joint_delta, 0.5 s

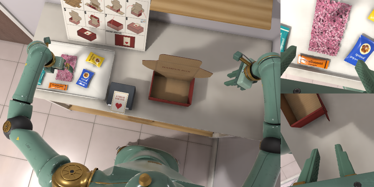R joints 62 32 -35 80 121 -136 7, 549 -235 1013, -1 30 -95, 97 -24 -8, 29. L joints 43 61 -32 76 101 -109 41, 472 525 911, 4 1 -100, 6 -100 0, 110. Torso joints 358. Base. Camera 217 68 1923, 21 5 -98, 21 -98 -1

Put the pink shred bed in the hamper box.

R496492511498498485507500 L518439493402438536433497 B500500500
